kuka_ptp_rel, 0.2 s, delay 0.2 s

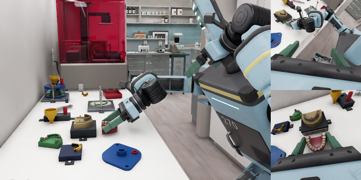R joints 125 22 -85 110 36 -96 -91, 615 -61 26, 82 -9 -56, -11 -99 -1, 69. L joints 125 46 -30 125 -60 86 28, 348 119 241, 15 -77 -62, -92 -34 19, 110. Torso joints 287. Base. Camera 750 818 334, -26 -94 -20, -96 27 0

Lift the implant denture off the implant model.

R: GRIP(59.1)
